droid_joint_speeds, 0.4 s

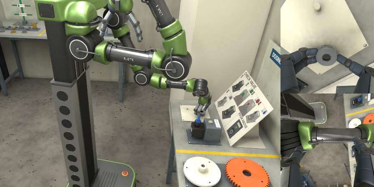R joints 6 81 132 4 108 -3, 237 -244 1490, 0 0 -100, 100 0 0, 126, tips 0 -74 146, 12 74 147, -12 74 147. L joints -7 21 74 -36 -76 -116, 638 216 864, 0 0 -100, 59 81 0, 40, tips 0 29 128, 12 -29 130, -12 -29 130. Torso joints 686. Base. Camera 481 -1117 1802, -15 83 -53, 98 20 3

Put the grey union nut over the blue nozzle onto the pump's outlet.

[0.00, 0.00, 0.00, 0.00, 0.00, 0.00, 0.00, 0.000, 0.000, 0.000, 0.000, 0.000, 0.000, 0.000, 0.000, 0.000, -0.01, 0.01, 0.12, 0.01, -0.12, -0.05, 0.80, 0.000, 0.000, 0.000, 0.000, 0.005, -0.001, 0.000, 0.005, -0.001, 0.000, 0.000, 0.000, 0.000]
